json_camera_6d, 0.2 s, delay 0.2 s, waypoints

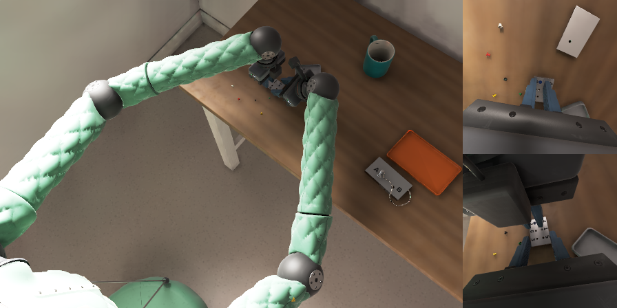R 152 -210 1405, -46 -16 87, 63 -75 20, 39. L 115 -229 1415, 11 35 93, 69 -70 18, 15. Camera 2135, -11 -34 -93
{"right": {"position": [0.152, -0.210, 1.405], "rotation": [-0.621, -0.644, -0.447, 0.631, -0.749, 0.201], "gripper": 0.039}, "left": {"position": [0.115, -0.229, 1.415], "rotation": [-0.713, -0.626, 0.316, 0.693, -0.699, 0.177], "gripper": 0.015}}

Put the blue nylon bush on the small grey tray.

{"right": {"position": [0.152, -0.210, 1.405], "rotation": [-0.622, -0.643, -0.448, 0.632, -0.749, 0.199], "gripper": 0.030}, "left": {"position": [0.115, -0.229, 1.419], "rotation": [-0.706, -0.632, 0.318, 0.699, -0.693, 0.174], "gripper": 0.012}}
